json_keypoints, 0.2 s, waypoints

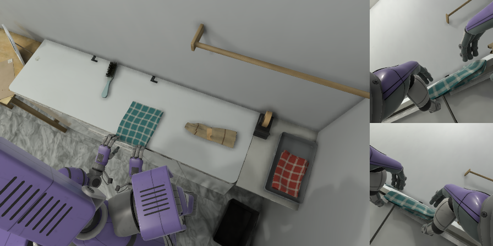R 357 -56 801, 78 -25 -58, 51 -28 81, 58, tips 15 10 124, 21 83 125, 4 83 125, -12 84 121. L 441 45 797, 62 -53 -58, -51 28 -81, 58, tips 15 -10 124, 21 -84 125, 4 -83 125, -13 -84 122. Base. Camera -18 -302 1965, 37 -2 -93, -26 -96 -8
{"right": {"points": [263.6, -25.7, 870.4, 336.9, -44.6, 769.4, 376.8, -66.8, 832.7], "thumb": [15.2, 10.0, 124.2], "index": [21.3, 82.9, 125.1], "middle": [4.3, 83.1, 125.0], "ring": [-12.3, 83.5, 121.3]}, "left": {"points": [366.7, 108.0, 866.8, 421.3, 56.1, 765.6, 461.5, 33.9, 828.7], "thumb": [14.8, -10.4, 124.2], "index": [21.0, -83.5, 125.4], "middle": [4.2, -83.5, 125.4], "ring": [-12.8, -84.2, 121.7]}, "base": [0.0, 0.0, 0.000]}

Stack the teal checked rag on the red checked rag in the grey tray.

{"right": {"points": [267.0, -28.4, 869.4, 340.1, -47.3, 768.3, 380.2, -69.5, 831.7], "thumb": [15.2, 9.8, 124.2], "index": [21.3, 83.0, 125.1], "middle": [4.3, 83.2, 125.0], "ring": [-12.2, 83.7, 121.3]}, "left": {"points": [370.2, 105.8, 865.8, 424.8, 53.9, 764.5, 465.0, 31.7, 827.8], "thumb": [14.8, -10.3, 124.2], "index": [21.0, -83.7, 125.4], "middle": [4.2, -83.6, 125.4], "ring": [-12.8, -84.4, 121.7]}}
